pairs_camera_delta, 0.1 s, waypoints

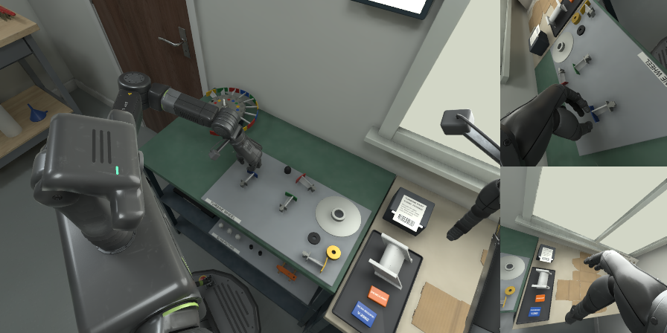R 351 74 439, 2 59 80, 87 -41 28, 96, tips 15 -12 123, 21 106 124, 4 106 125, -13 107 122, -28 104 102. L -14 -9 1049, -12 32 94, -87 -49 5, 16, tips 15 -31 125, 23 -62 126, 6 -62 126, -10 -40 66, -22 -39 59. Base. Camera 943, -1 -59 -80

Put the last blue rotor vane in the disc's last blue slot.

R: position x=+0 y=+0 z=+0 rotation rx=+0.0 ry=-0.1 rz=+0.2 | L: position x=+9 y=+36 z=+25 rotation rx=+0.0 ry=+6.8 rz=+9.5 thumb thumb_x=+0 thumb_y=+0 thumb_z=+0 index index_x=+0 index_y=+0 index_z=+0 middle middle_x=+0 middle_y=+0 middle_z=+0 ring ring_x=+0 ring_y=+0 ring_z=+0 little little_x=+0 little_y=+0 little_z=-2 | base forward=+0 left=+0 turn_left=+0.0
